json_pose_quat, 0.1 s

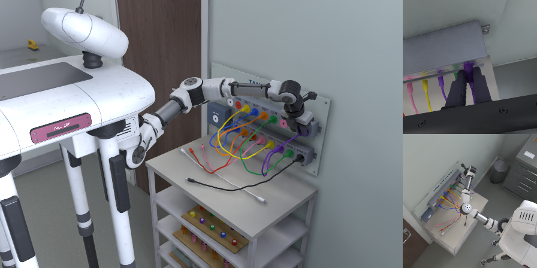R 856 -260 270, 51 0 -86, -1 -100 0, 13. Base. Camera -257 -932 924, 59 66 -47, 75 -66 0
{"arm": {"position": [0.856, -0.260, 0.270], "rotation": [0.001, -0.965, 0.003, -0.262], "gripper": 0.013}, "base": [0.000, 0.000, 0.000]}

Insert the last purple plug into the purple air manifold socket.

{"arm": {"position": [0.855, -0.260, 0.270], "gripper": 0.028}}
